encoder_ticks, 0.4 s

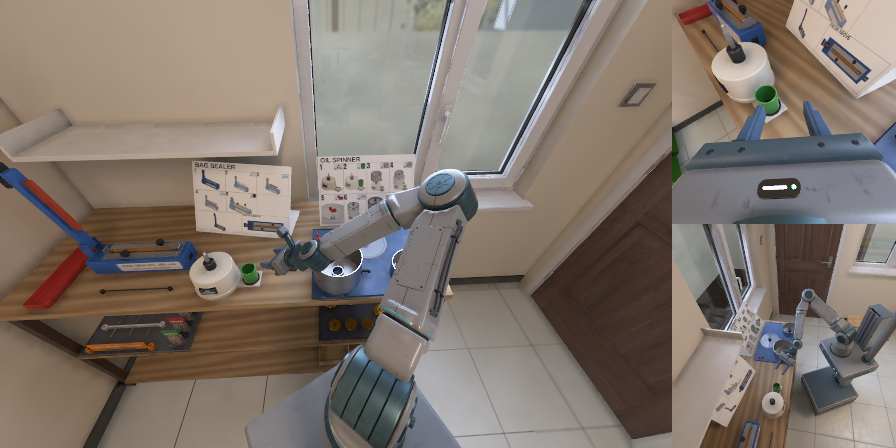R joints 66 63 65 136 8 -28 105, 558 22 949, 73 40 -55, 48 -88 0, 55. Torso joints 569. Base. Head -31 43. Camera -6 107 1587, 63 -38 -68, -51 -86 0
2798,2764,2784,3594,2134,1731,3243,55,569,0,0,2048,1697,2532

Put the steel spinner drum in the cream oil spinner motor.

2976,2704,2817,3634,2140,1790,3257,43,570,0,0,2048,1698,2532
